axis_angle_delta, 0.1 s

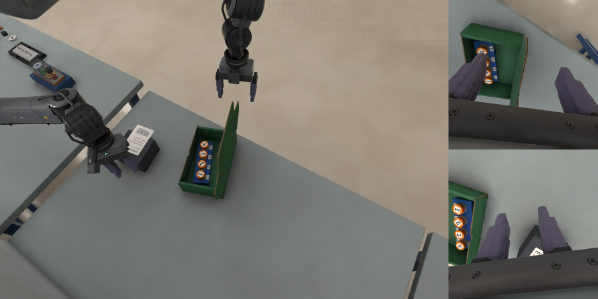R 304 -265 200, 21 -9 -97, -74 -67 -10, 40. L 492 103 230, 4 -16 -99, 96 27 0, 94. Base. Camera 772 -413 932, -28 40 -87, 89 46 -7

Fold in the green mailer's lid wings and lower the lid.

right position: 4.7 0.3 0.5; rotation: 0.47 0.48 -0.74 5.7
left position: 0.0 0.0 0.0; rotation: -0.88 0.39 -0.26 0.1
base: 0.0 0.0 0.0
